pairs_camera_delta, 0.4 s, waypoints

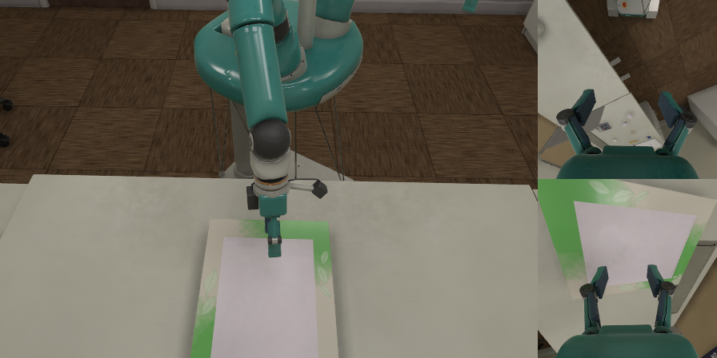R 8 124 896, 2 83 55, 9 55 -83, 63. L 454 -392 961, 0 65 76, 56 -62 54, 96. Camera 920, 0 -66 -75

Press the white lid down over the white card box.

R: position x=+2 y=-57 z=+1 rotation rx=+0.4 ry=-0.3 rz=+0.2 grip=+33 | L: position x=+0 y=+0 z=+0 rotation rx=-0.1 ry=+0.0 rz=+0.0
